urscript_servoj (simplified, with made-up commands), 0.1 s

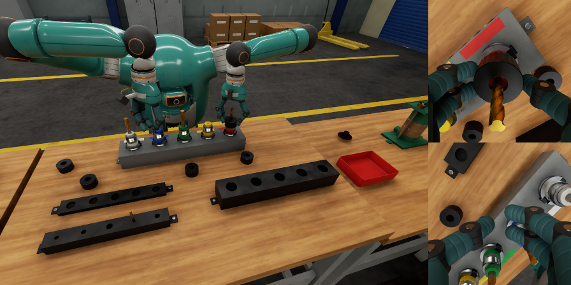R joints 136 60 -85 109 -63 93 34, 424 -99 184, -1 -6 -100, -74 -67 5, 9, tips 0 -14 145, 12 13 146, -12 13 146. L joints 127 83 -82 135 -68 85 126, 352 189 123, 1 0 -100, 67 74 1, 40, tips 0 29 145, 12 -29 147, -12 -28 147. Torso joints 408. Base. Camera 969 -61 549, -74 22 -63, 26 96 3
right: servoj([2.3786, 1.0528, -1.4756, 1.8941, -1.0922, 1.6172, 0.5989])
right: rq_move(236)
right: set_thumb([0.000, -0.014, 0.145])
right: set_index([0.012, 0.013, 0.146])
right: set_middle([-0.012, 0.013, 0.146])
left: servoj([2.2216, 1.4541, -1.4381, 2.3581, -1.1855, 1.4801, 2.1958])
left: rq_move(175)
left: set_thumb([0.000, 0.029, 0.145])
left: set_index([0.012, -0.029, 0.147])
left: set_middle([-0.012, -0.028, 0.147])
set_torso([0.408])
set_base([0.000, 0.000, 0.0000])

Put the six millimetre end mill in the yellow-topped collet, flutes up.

right: servoj([2.3393, 1.0511, -1.4841, 1.8071, -1.1323, 1.6252, 0.5074])
right: rq_move(229)
right: set_thumb([0.000, -0.015, 0.145])
right: set_index([0.012, 0.014, 0.147])
right: set_middle([-0.012, 0.014, 0.147])
left: servoj([2.1804, 1.4547, -1.3906, 2.3574, -1.1884, 1.4940, 1.7541])
left: rq_move(207)
left: set_thumb([0.000, 0.000, 0.133])
left: set_index([0.012, -0.005, 0.139])
left: set_middle([-0.012, -0.005, 0.139])
set_base([0.000, 0.000, 0.0001])
